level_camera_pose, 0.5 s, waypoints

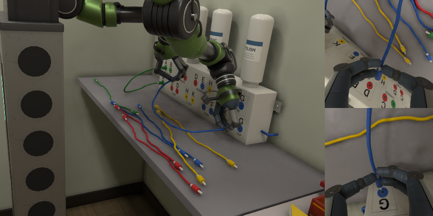R 239 391 937, 11 99 5, -35 -1 94, 2, tips 0 -12 128, 12 3 130, -12 10 131. L 67 288 1109, 33 94 6, -85 27 45, 3, tips 0 13 128, 12 -4 131, -12 -11 131. Base. Camera 436, 3 34 94, 100 -9 0
R560598484511599505465499594002t500500500i500500500m500500500 L517572527533594506415527545003t500500500i500500500m500500500 B500500500

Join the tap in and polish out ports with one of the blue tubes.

R560599484511599505465499594000t500504498i500494497m500495497 L517572527534594506415528545000t500495497i500505497m500505498
